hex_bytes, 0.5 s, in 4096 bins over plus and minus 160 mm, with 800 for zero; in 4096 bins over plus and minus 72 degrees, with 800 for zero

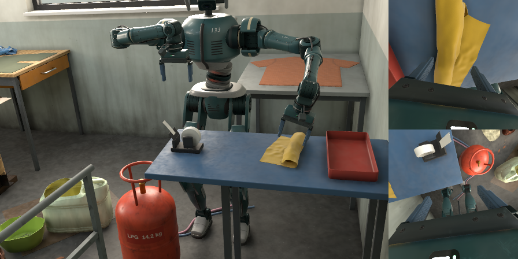R -108 502 1690, 0 100 0, -95 0 33, 110. L 333 701 1456, -22 97 11, -87 -25 42, 90. Base. Camera 769, -3 40 92, 100 7 0

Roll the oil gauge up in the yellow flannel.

8008008008008008000008037D591A6108138082EE800800800
